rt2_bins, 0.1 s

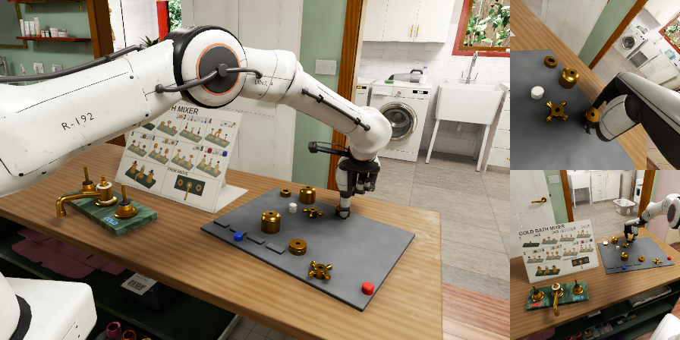R 660 -562 33, 0 0 -100, 98 -17 0, 18, tips 21 38 176, 22 92 178, 9 62 95, -14 58 85, -30 58 77. Base. Camera -191 -369 464, 93 6 -36, 8 -100 2

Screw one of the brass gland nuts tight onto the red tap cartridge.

0 127 130 136 128 128 128 249 128 128 128 128 128 128 128 128 126 127 129 126 128 129 126 128 128 128
